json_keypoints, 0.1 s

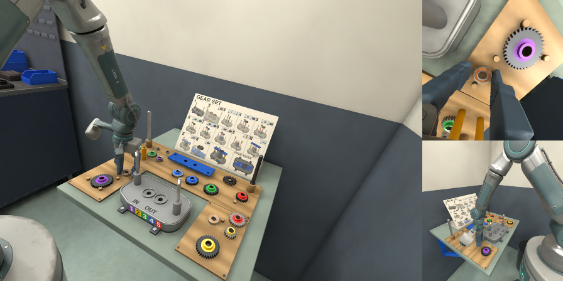R 478 -71 13, 0 10 -100, -1 99 10, 42. Base. Camera -104 -390 503, 89 0 -45, 8 -98 16
{"arm": {"points": [478.1, -82.7, 132.3, 478.2, -101.6, 9.8, 477.3, -39.9, 16.0]}, "base": [0.0, 0.0, 0.000]}

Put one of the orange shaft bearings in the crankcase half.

{"arm": {"points": [478.2, -83.8, 132.2, 478.2, -93.3, 10.6, 477.6, -50.5, 14.9]}}
